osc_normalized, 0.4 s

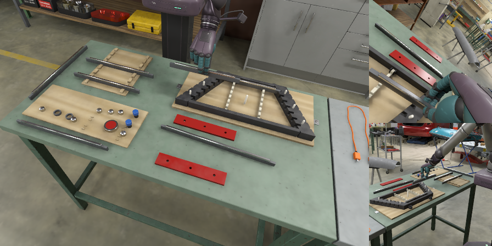R 479 310 984, 3 2 -100, 100 0 3, 2, tips 14 39 124, 23 55 126, 6 56 125, -10 42 56, -20 37 57. Base. Camera 1174 442 1525, -61 -17 -77, -32 95 4

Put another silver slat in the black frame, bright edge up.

[-0.190, 0.541, -0.009, 0.000, 0.000, 0.000, 1.00, 0.000, 0.000, 0.000, 0.000, 0.000, 0.000, 0.000, 0.000, 0.000, 0.000, 0.000, 0.000, 0.000, 0.000, 0.000, 0.000, 0.000, 0.000]
